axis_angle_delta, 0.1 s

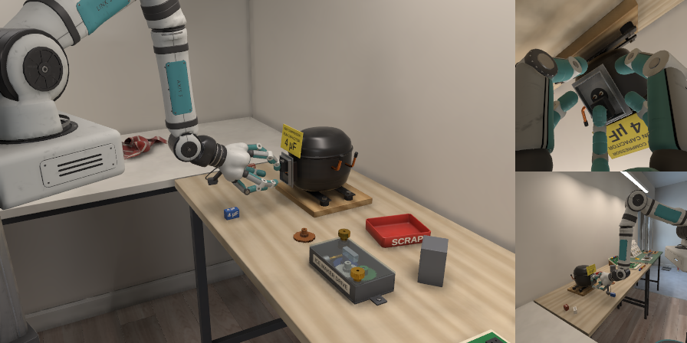R 645 23 91, 83 -31 -46, 43 -16 89, 56, tips 0 -38 147, 36 -12 147, 23 31 146, -20 24 144, -36 -12 147. Base. Camera -208 -804 550, 65 67 -36, 71 -71 -3

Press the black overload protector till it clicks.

position: 1.2 -0.4 0.2; rotation: 0.44 -0.01 0.90 0.2; gripper: 6.1; thumb: 0.0 0.0 0.0; index: 0.0 0.0 0.0; middle: 0.0 0.0 0.0; ring: -0.3 0.8 0.4; little: 0.0 0.0 0.0
base: 0.0 0.0 0.0
